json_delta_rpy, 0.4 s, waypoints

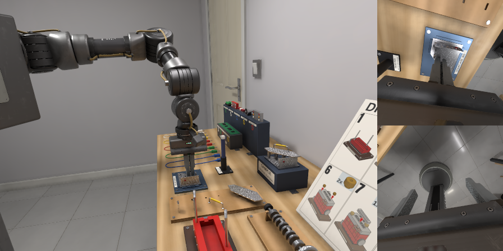R 354 -155 297, 0 0 -100, 0 -100 0, 110. L 505 336 26, 0 0 -100, -90 -44 0, 2. Base. Camera 721 -258 358, -32 91 -27, 95 31 -8

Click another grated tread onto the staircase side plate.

{"right": {"position": {"x": 1.3, "y": 0.6, "z": 0.2}}, "left": {"position": {"x": 0.2, "y": 0.2, "z": -0.2}, "rotation": {"roll": -0.5, "pitch": 0.0, "yaw": 0.0}, "grip": 0.17}, "base": {"forward": -0.1, "left": 0.0, "turn_left": 0.0}}
